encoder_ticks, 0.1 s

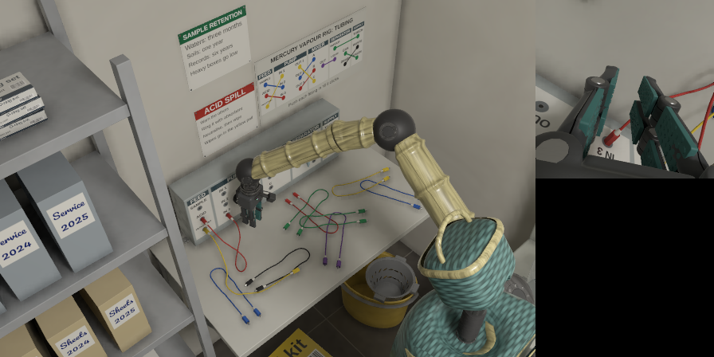R joints 127 10 35 82 -41 -56 22, 866 -37 98, 6 2 -100, -29 96 0, 26. Torso joints 577. Base. Camera -166 687 1539, 56 -44 -71, -67 -74 -7
3488,2159,2447,2977,1583,1410,2301,26,577,0,0,2048

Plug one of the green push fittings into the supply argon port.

3488,2192,2459,3003,1560,1403,2200,26,577,0,0,2048
